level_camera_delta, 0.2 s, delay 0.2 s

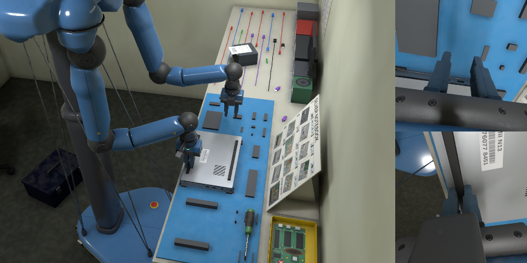R -45 1205 1137, 0 100 0, 98 0 -21, 11. L 138 1169 1411, 0 100 0, 98 0 -20, 32. Base. Camera 1259, -1 67 74, 100 1 0

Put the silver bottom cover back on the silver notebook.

R500502500500500499495 L500500500 B500500500
